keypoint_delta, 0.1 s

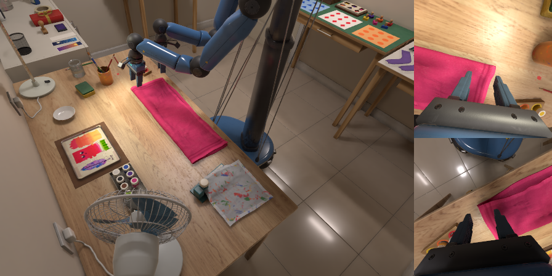R -211 826 1195, -4 99 -15, 36 -13 -92, 49. L -329 824 1070, -14 99 0, -67 -10 74, 50. Base. Camera 1656, 4 76 64, 100 -5 0

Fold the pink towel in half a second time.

R490512489502501505522500505 L483512514517508494513498489 B500500500
